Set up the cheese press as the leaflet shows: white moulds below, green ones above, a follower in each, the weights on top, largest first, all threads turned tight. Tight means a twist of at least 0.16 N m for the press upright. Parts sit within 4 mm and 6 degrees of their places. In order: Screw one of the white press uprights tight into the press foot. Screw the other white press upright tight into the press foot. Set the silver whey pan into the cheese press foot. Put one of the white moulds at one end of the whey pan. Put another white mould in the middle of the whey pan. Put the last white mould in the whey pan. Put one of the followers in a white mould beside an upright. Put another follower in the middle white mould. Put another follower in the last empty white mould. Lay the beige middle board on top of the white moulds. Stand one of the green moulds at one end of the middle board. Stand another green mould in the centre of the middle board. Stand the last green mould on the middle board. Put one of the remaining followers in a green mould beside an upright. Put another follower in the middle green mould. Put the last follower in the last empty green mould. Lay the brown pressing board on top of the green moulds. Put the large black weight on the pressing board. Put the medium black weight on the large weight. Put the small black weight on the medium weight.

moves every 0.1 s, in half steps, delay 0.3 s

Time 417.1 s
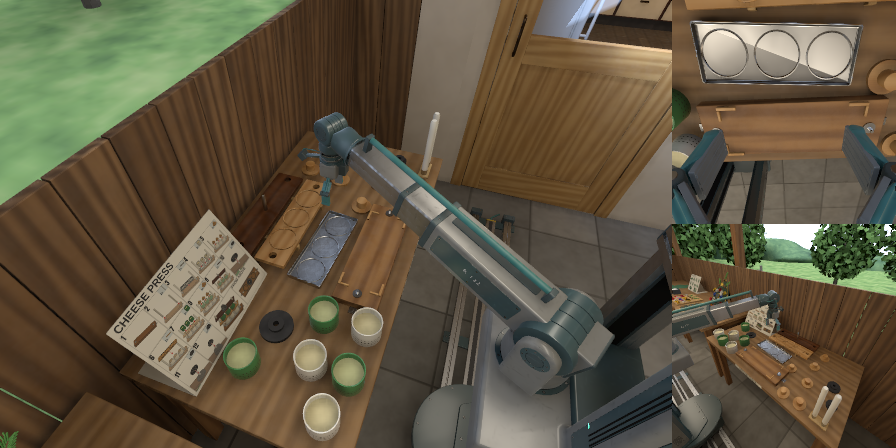C547 R494690462500600500533500594096e510639445

hold
R500496500
R500482500e500482500
R500464500e500464500
R500448500e500448500
R500438500e500438500
R500438500e498438499
R500442500e500442500
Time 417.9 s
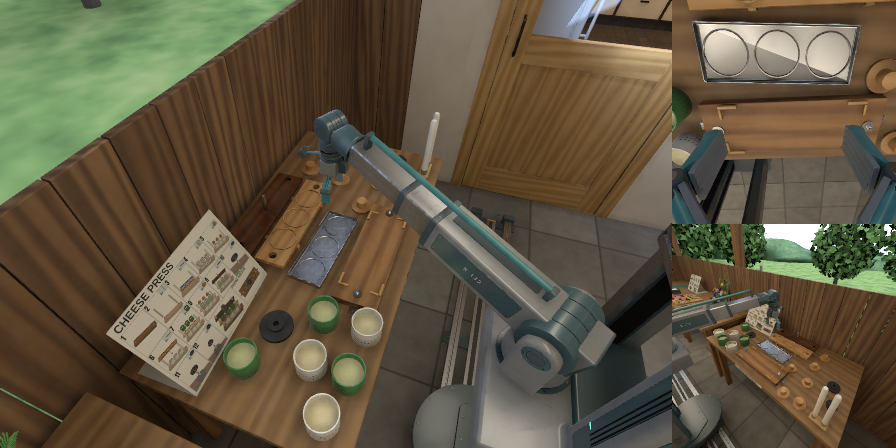C547 R494687462500600500533500594096e510636445

R500446500e500446500
R500448500e500448500
R500458500e500456500
R500474500
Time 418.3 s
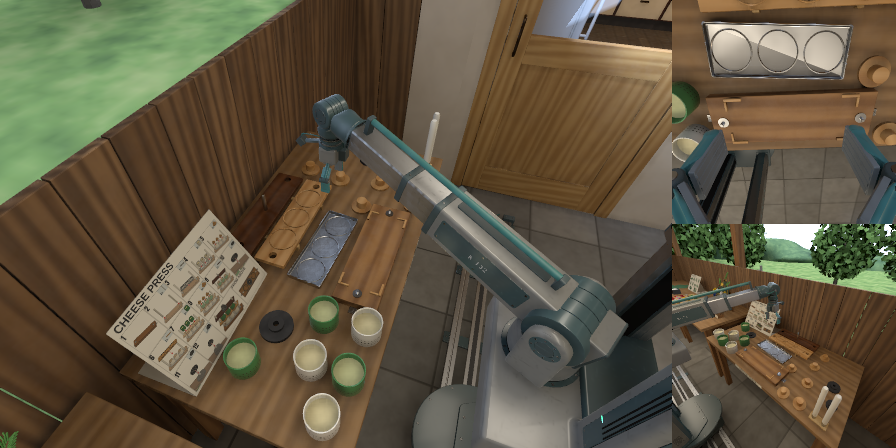C547 R494676462500600500533500594096e510625445

hold
hold
hold
hold
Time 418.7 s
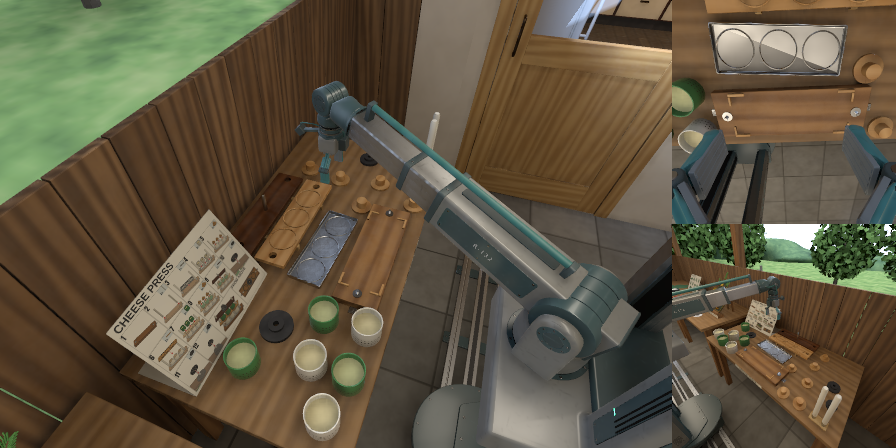C547 R494668462500600500533500594096e510617445

hold
R509500511500496500460
R523502525500490500460
R548506552500482500460
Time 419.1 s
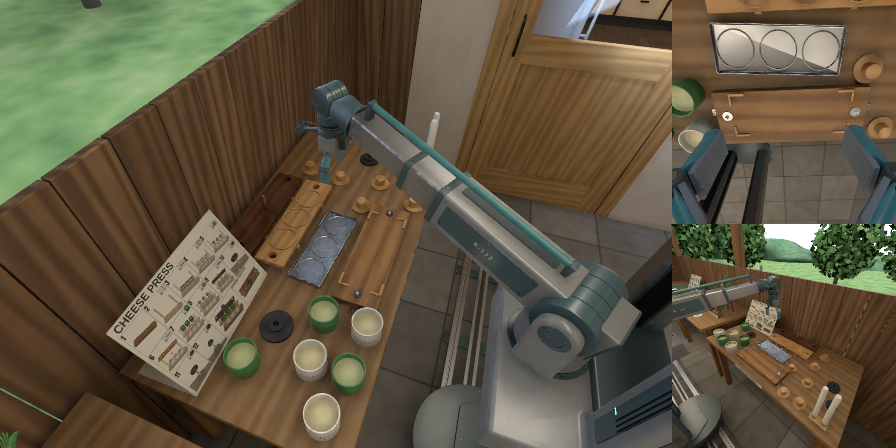C547 R494668462500600500533500594096e510617445

R568508574500476500460
R582512592500470500466
R590512598500468500500
R593512601500466500500
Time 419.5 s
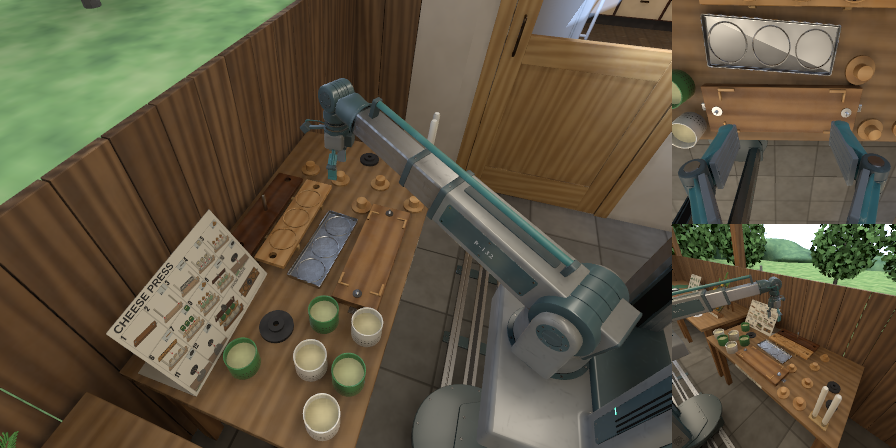C547 R499669468500600500526500596071e514617448

R593512601501466498500
R593514601501466498500
R593514601501466498500
R593514601500466500500
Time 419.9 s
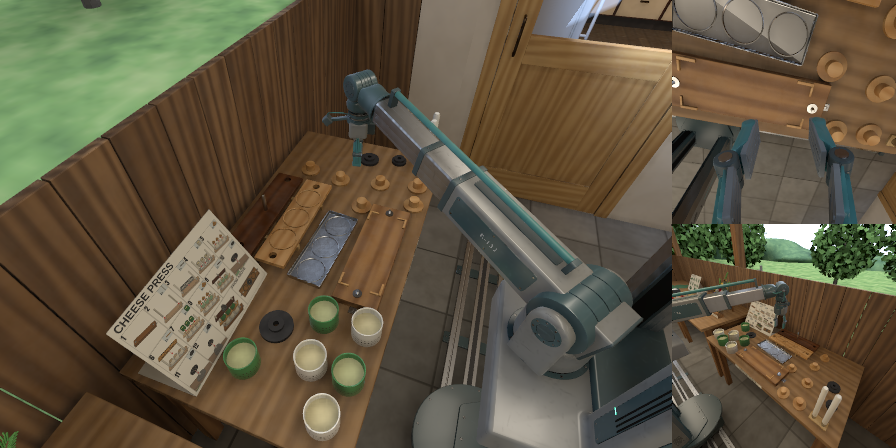C547 R512671483500600499509501600044e526619463

R593512601500466500500
R593512601500466500500
R593512601501466498500
R591512602503466500500
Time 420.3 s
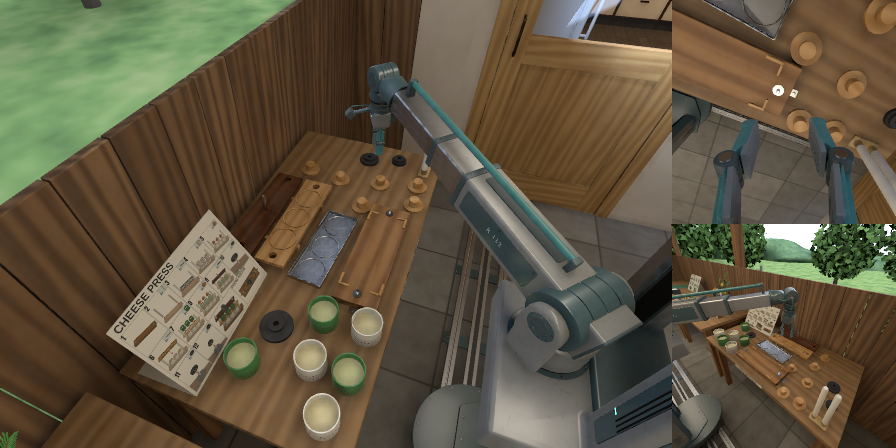C547 R531674504500600499485501599044e540621480

R590512601503466500500
R591512600501466498500
R593512601501466498500
R593512601500466500500
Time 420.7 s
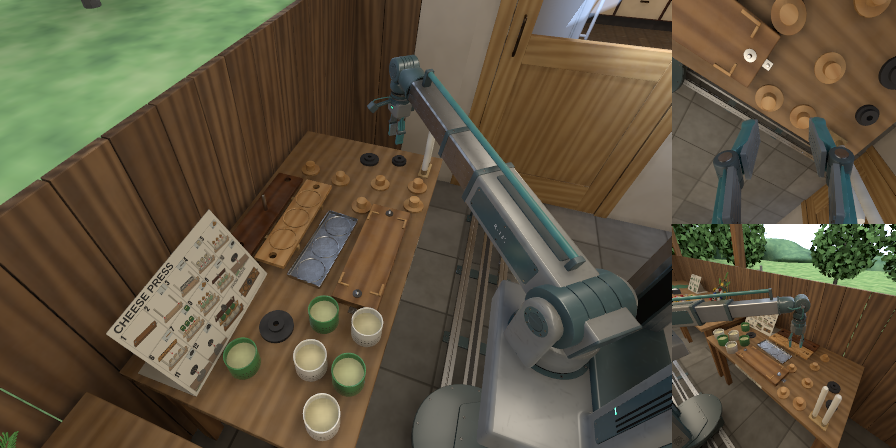C547 R545676520500600500467500595044e554622497

R593512601500466500500
R593512601500466500500
R593512601501466498500
R590512598501468498500
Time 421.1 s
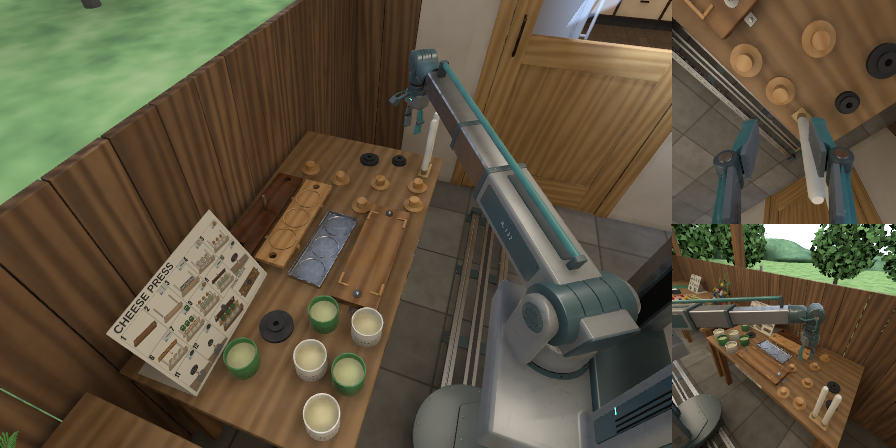C547 R564678540500600500446500584044e568624514

R585510592501470498500
R565508572500476500500
R545504549500482500500
R523502525
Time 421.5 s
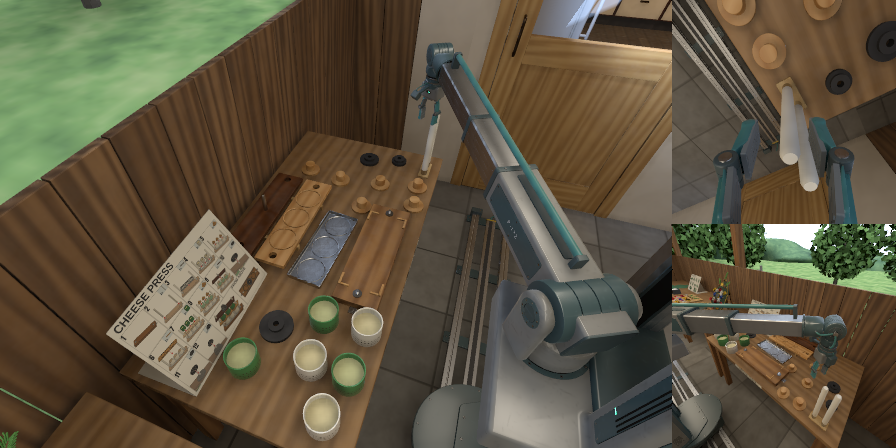C547 R580680558500600500430500571044e582626531

hold
hold
R500500500
hold
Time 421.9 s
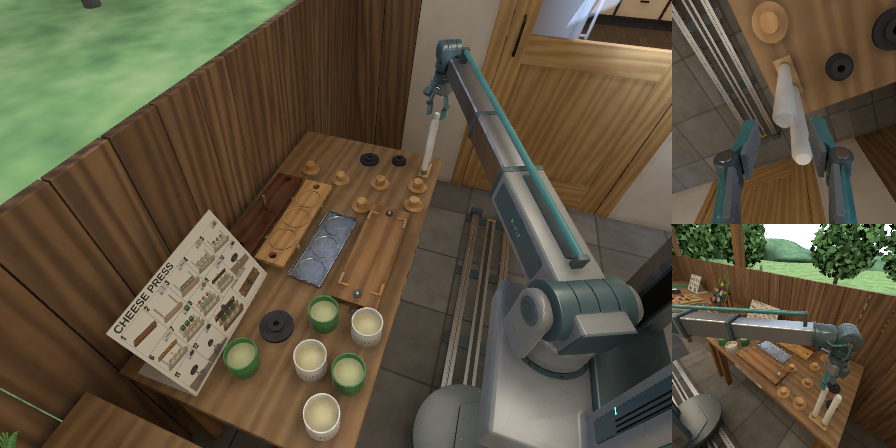C547 R588681566500600499423500564044e590627542

R500502500
R497510500
R497520500
R497534500
R499546502
R500554500
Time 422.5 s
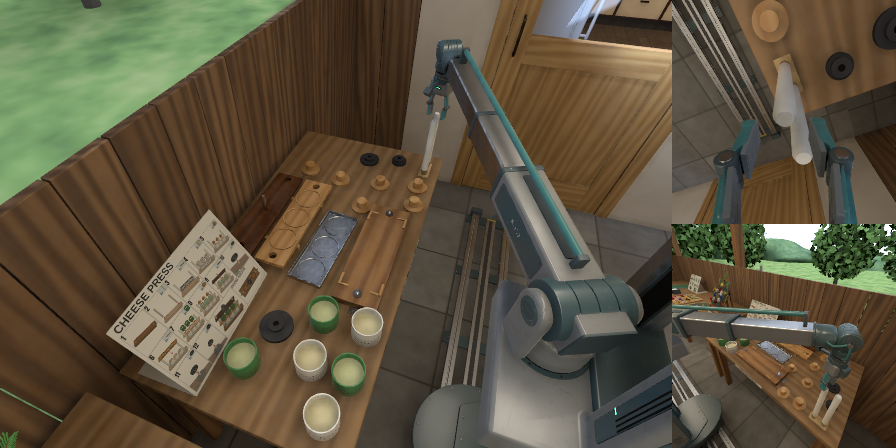C547 R588682566500600500423500564044e590627542

R500554500
R500544500
R500534500
R500518500
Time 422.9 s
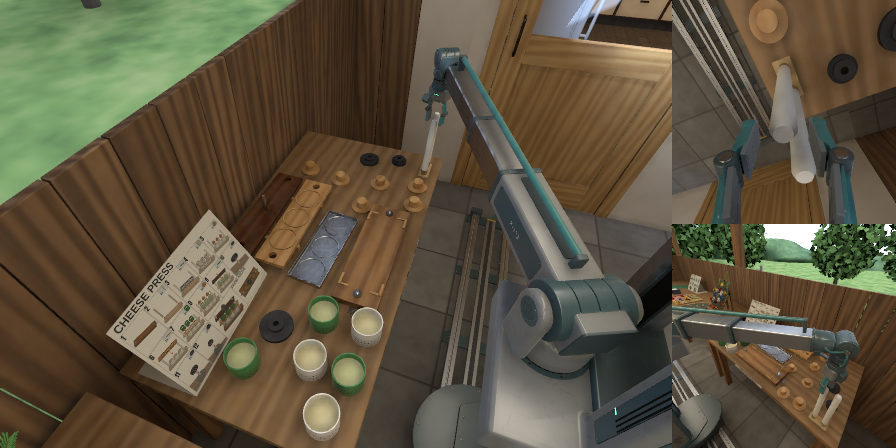C547 R588689566500600500423500564044e590634542

R500508500
hold
R500500500500500500460
R500500500500500500460
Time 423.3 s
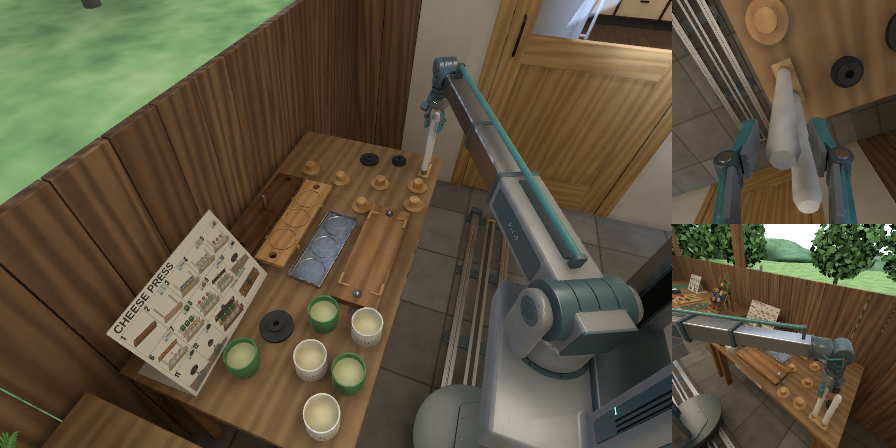C547 R588695566500600500423500564044e590640542

R500500500500500500460
hold
R500500500500500500463
hold
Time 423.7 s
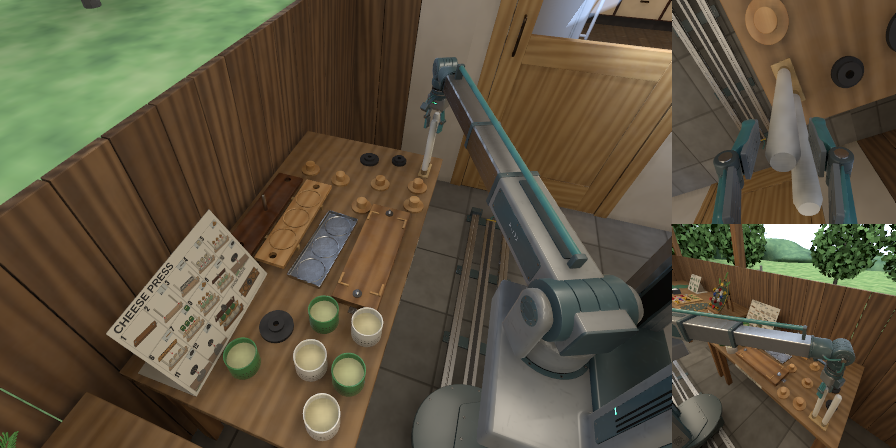C547 R588696566500600500423500564041e590640542

hold
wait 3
R500486500
R498470499
R498446496500494500500
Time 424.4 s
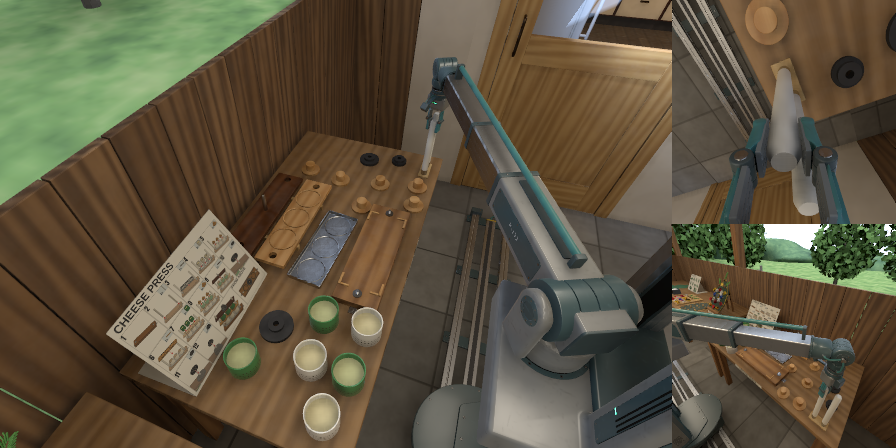C547 R588696566500600500423500564025e590640542

R494430489502490501500
R479420466502480501500
R463422439500472500500
R448440413500468500500
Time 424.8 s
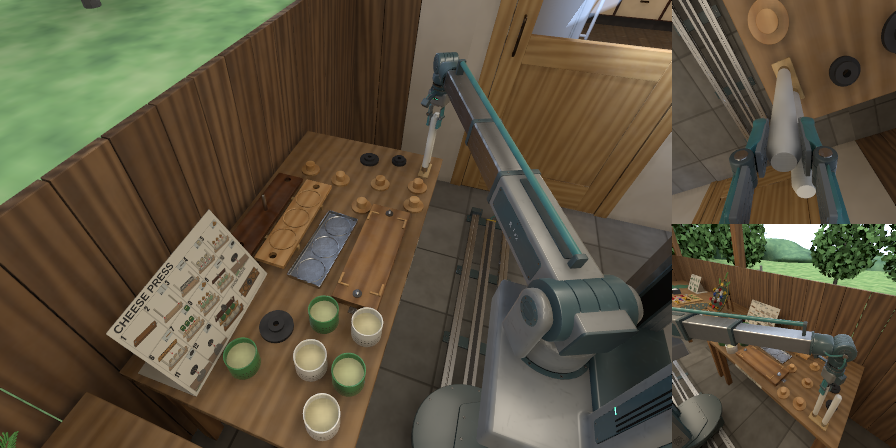C547 R587692566500600500422500563025e590636541

R440462398500470500500
R435480391500472500500
R432488389500472500500
R432490389500472500500
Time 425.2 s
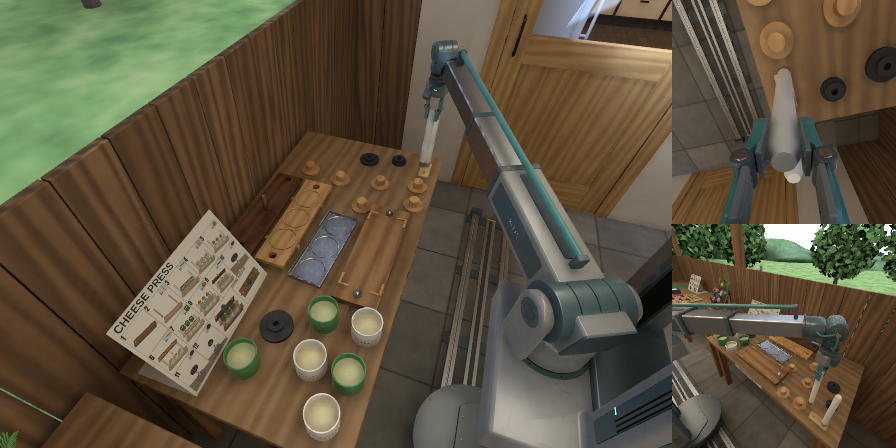C547 R582678557500600500414500551025e585625533

R432492389500472500500
R431494390500472500500
R432498392499472502500
R432500392497472500500
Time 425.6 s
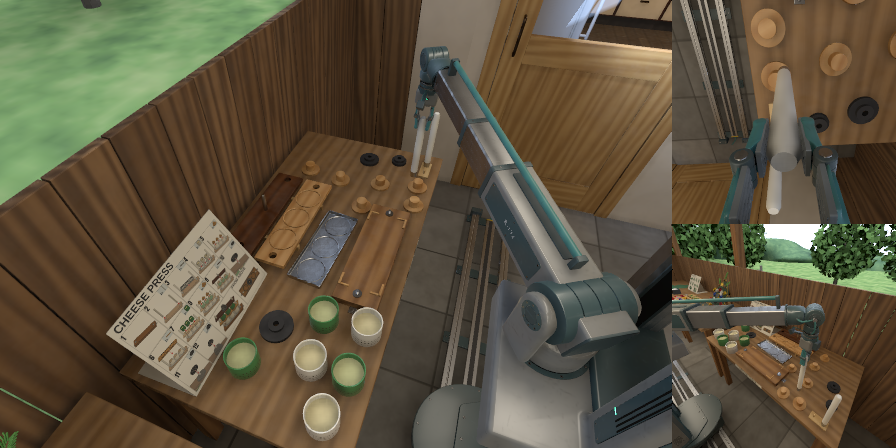C547 R569676535500600501406500533025e575622513

R432504392497472500500
R433508394500474500500
R438512404500476500500
R454516428500480500500
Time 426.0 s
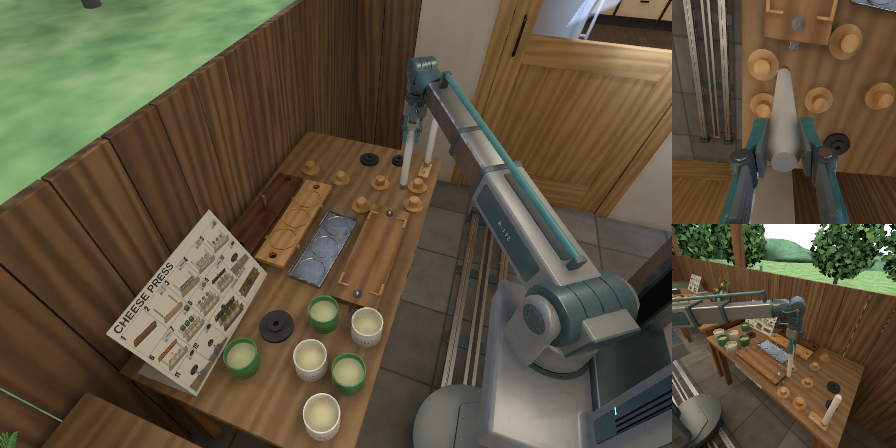C547 R556675516500600500401500516025e565622494

R470518455499484502500
R486514480
hold
hold
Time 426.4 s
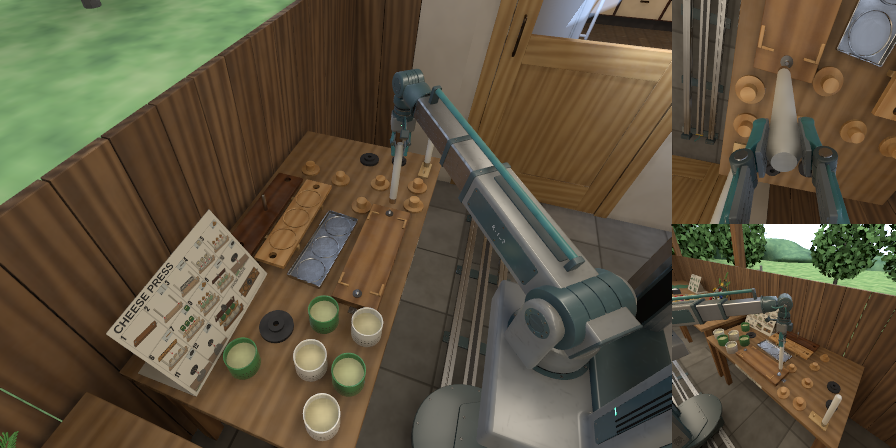C547 R547677501500600500400500503025e556624478

hold
R502510501
R502524501
R502532501
R500532500
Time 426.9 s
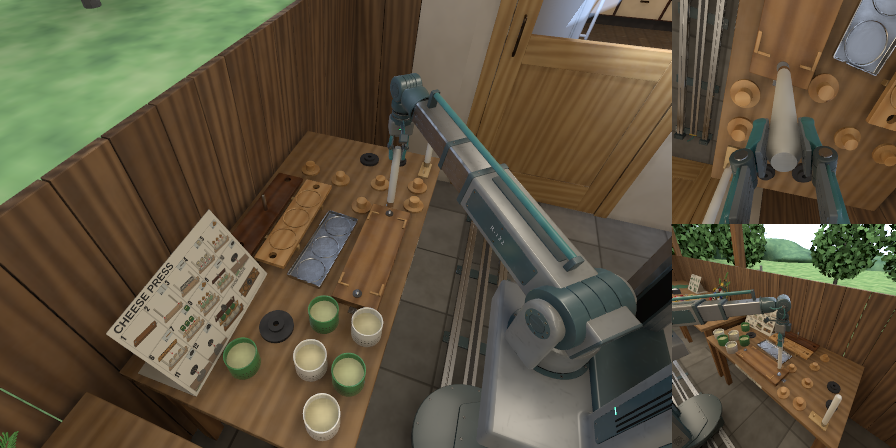C547 R545679498499600500400499499025e555626476

R500528500
R500524500
R500518500
R500512500
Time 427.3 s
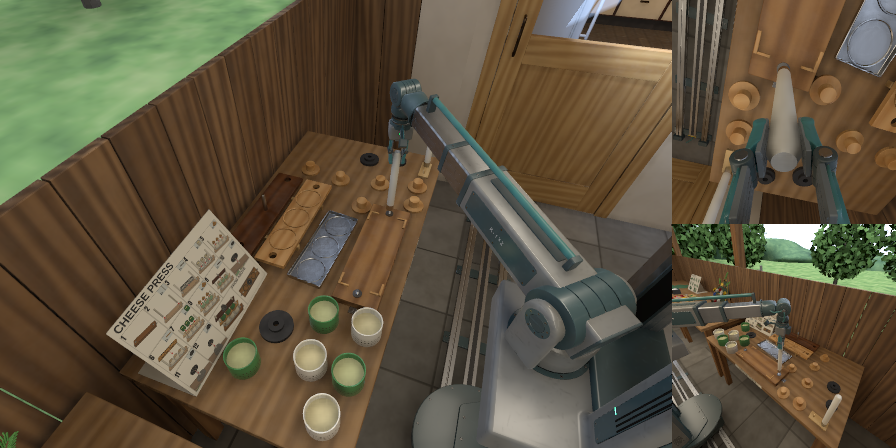C547 R545684499499600500400499499025e555630476

R500506500500500500500
hold
hold
R498502499500544500500
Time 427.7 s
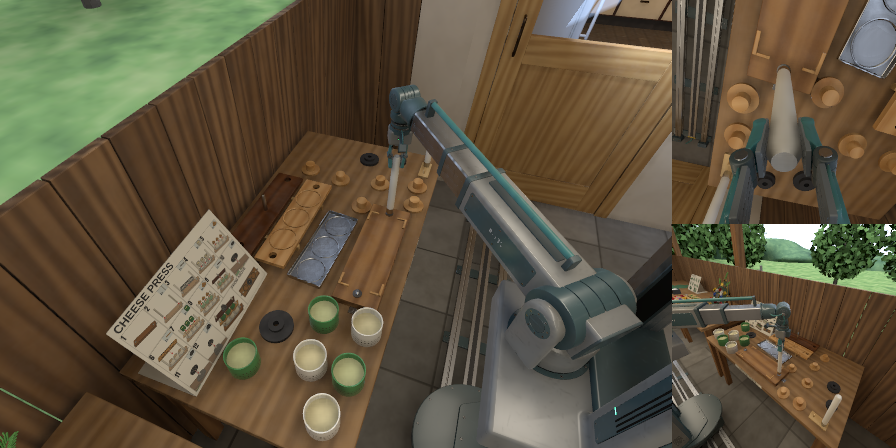C547 R545688499500600500400500499026e555634476

R498502499500590500500
R500502500500622500500
R500502500498630499500
R500502500498632499500
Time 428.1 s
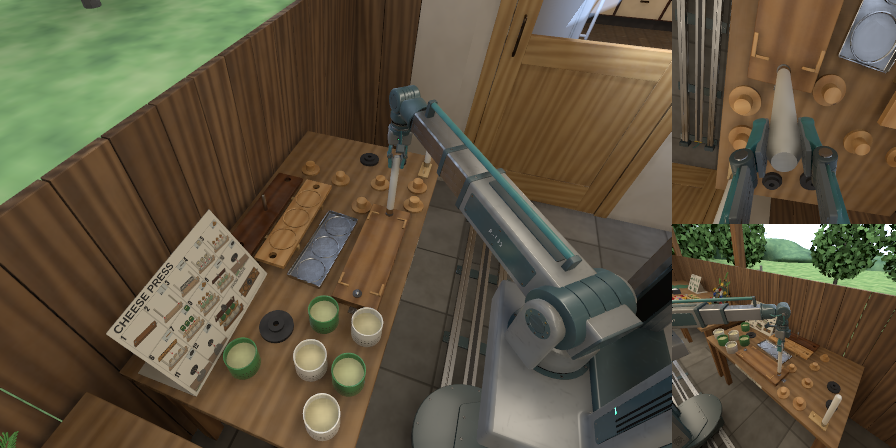C547 R545688498500600500400500505025e555634476

R500502500498632499500
R500502500498632499500
R498502499498632499500
R498502499498632499500
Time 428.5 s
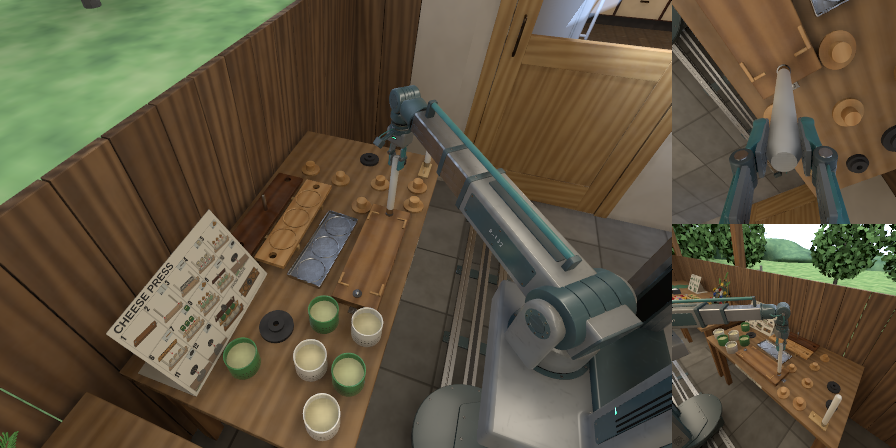C547 R545688499500600500440500580025e555634476

R500502500498632499500
R500502500498632499500
R500502500497632500500
R500502500499632502500
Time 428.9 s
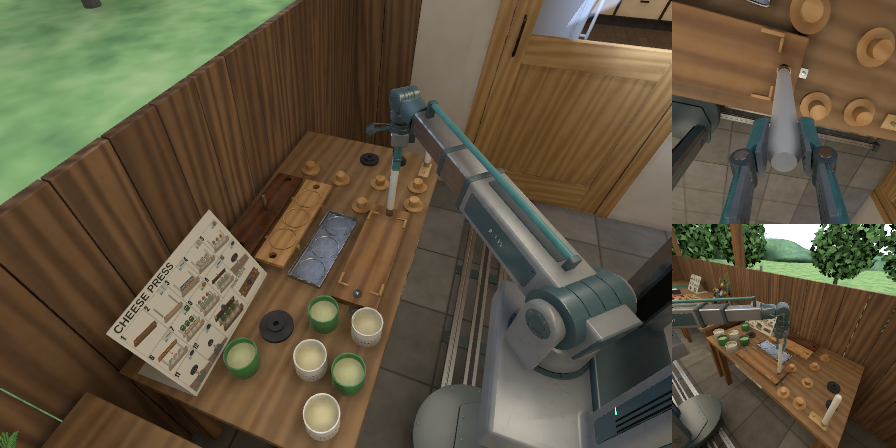C547 R545688498500600500506500600025e555634475

R498502499499632502500
R498502499500632500500
R498502499500632500500
R500502500499634502500
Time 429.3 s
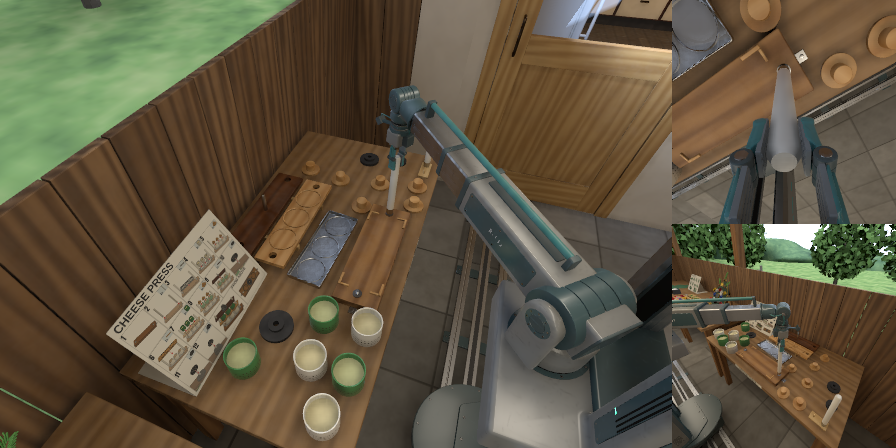C547 R545688498500600500583500556025e555634476

R500502500500634500500
R500502500500632500500
R500502500500632500500
R500502500500632500500
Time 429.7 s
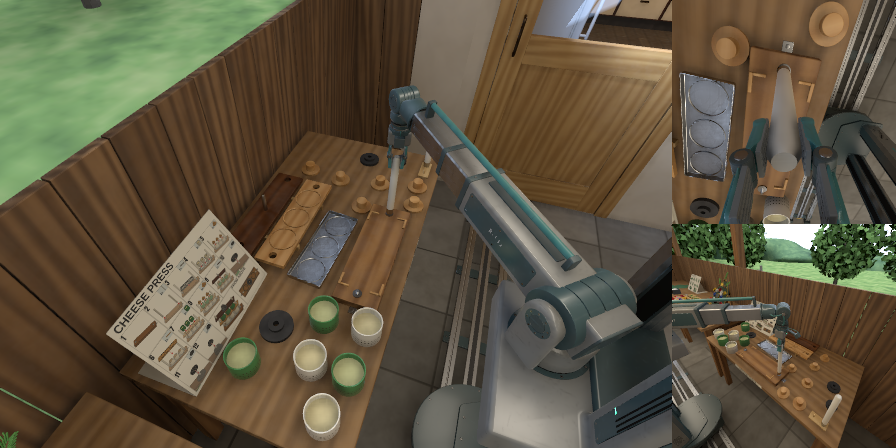C547 R545688499500600500598500478025e555634476

R498502499500632500500
R498502499500632500500
R500502500500632500500
R500502500500632500500
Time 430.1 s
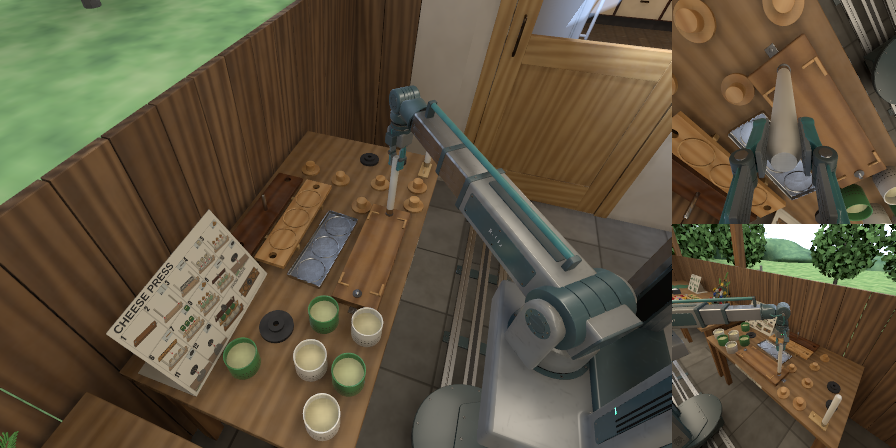C547 R545688498500600500560500420025e555634476

R500502500500632500500
R500502500500632500500
R498502499500624500500
R498502499500588500500
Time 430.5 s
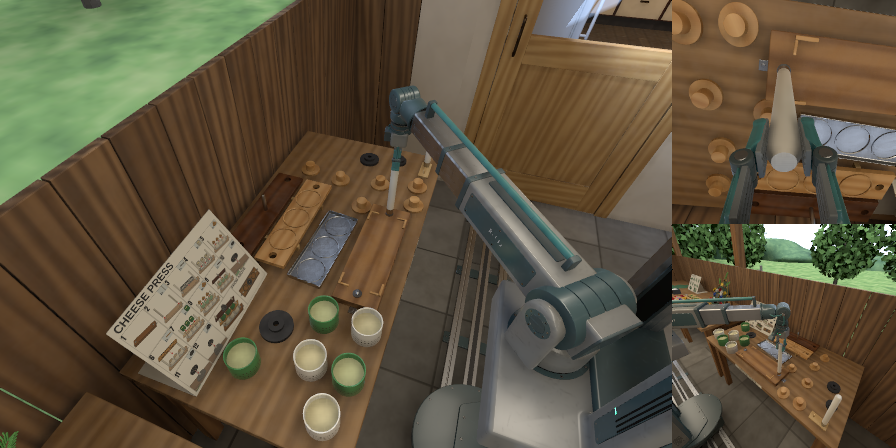C547 R545689498500600500473500404025e555634476

hold
hold
hold
hold
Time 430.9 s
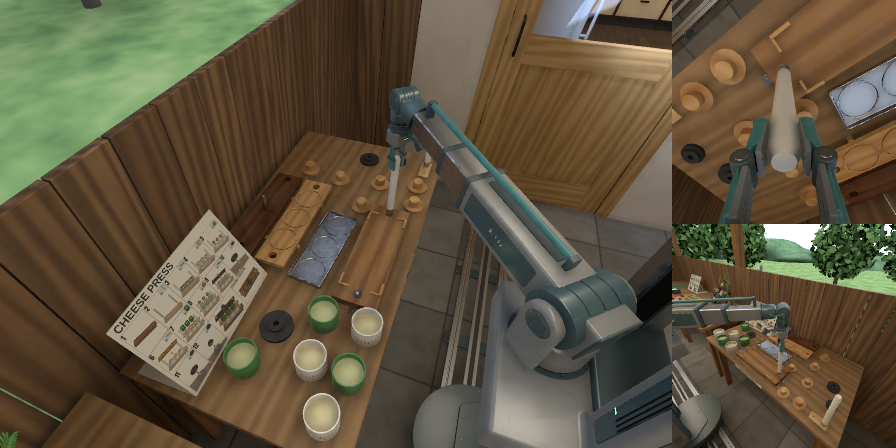C547 R545689498500600500421500438025e555634475

R500498500500500500500
hold
hold
hold
R500500500500500500510
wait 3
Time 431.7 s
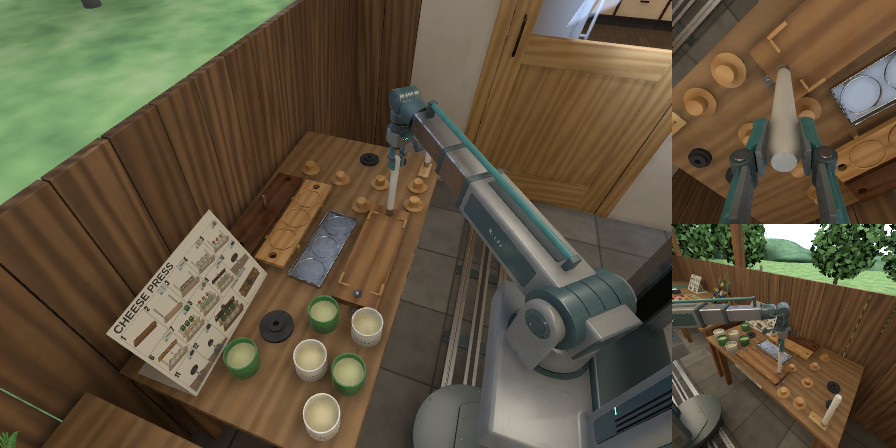C547 R545689498500600500418500443025e555634475

hold
R500502500
R498502499500496500500
R498502499500462500500
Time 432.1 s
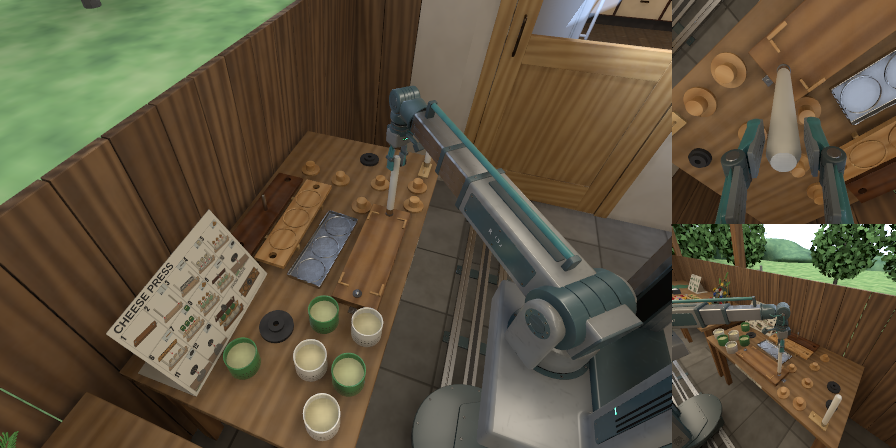C547 R545689498500600500417500444036e555634475

R500502500500416500500
R500500500500382500500
R500500500500368500500
R500500500500366500500
R500500500500364500500
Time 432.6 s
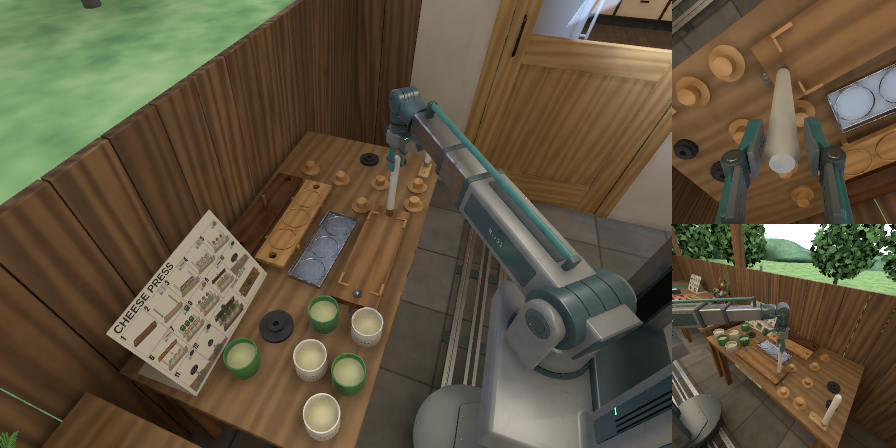C547 R545689498500600500431500427036e555634475

R500500500500364500500
R500500500500364500500
R500500500500364500500
R500500500500364500500
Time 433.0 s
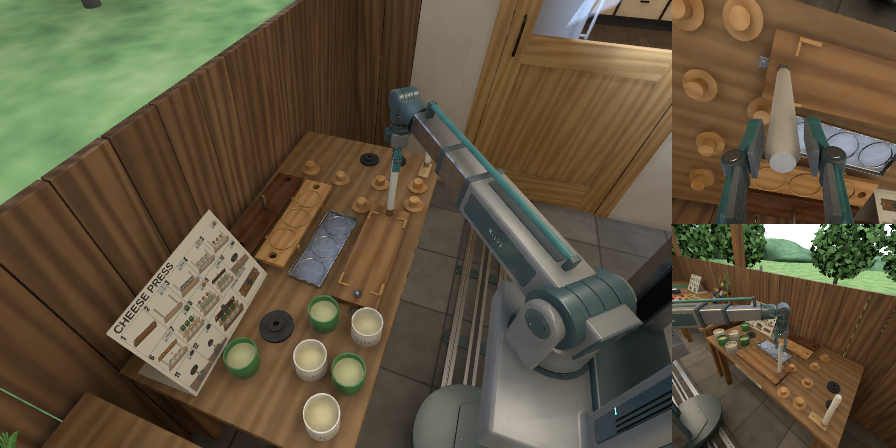C547 R545689498500600500506500400036e555634475

R500500500500364500500
R500500500500364500500
R500500500500366500500
R500500500500366500500
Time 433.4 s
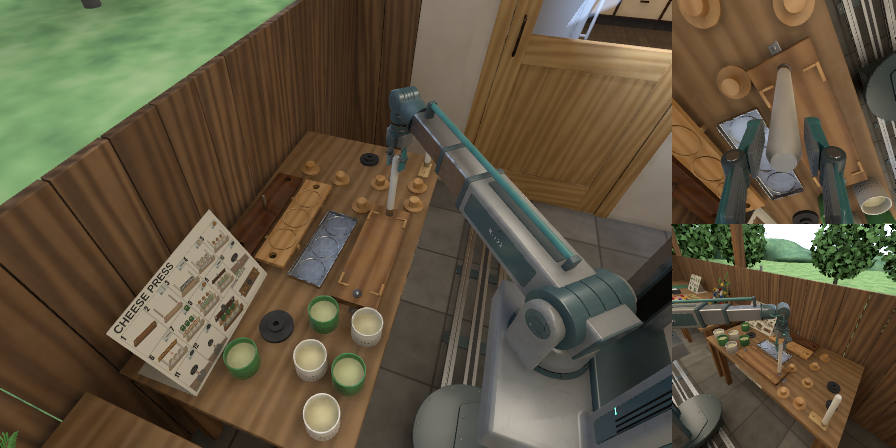C547 R545689498500600500571500430036e555634475

R500500500500364500500
R500500500500364500500
R500500500500364500500
R500500500500364500500
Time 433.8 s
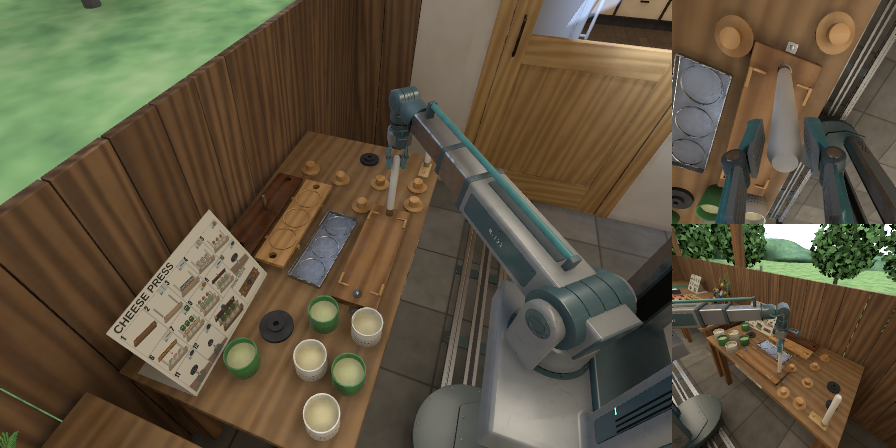C547 R545689498500600500600500505036e555634475

R500500500500364500500
R500500500500364500500
R500500500500364500500
R500500500500364500500
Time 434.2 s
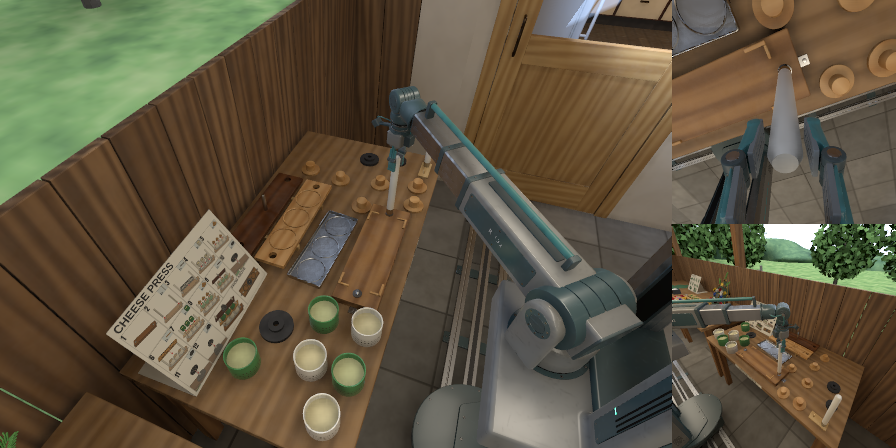C547 R545689498500600500555500584036e555634475

R500500500500364500500
R500500500500364500500
R500500500500364500500
R500500500502364501500
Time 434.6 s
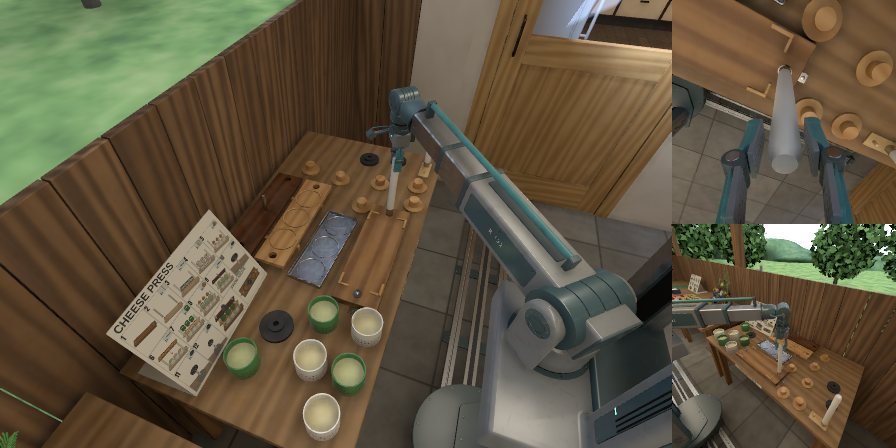C547 R545689498500600500474500597036e555634476

R500500500502364501500
R500500500500368500500
R500500500500402500500
R500500500500448500500
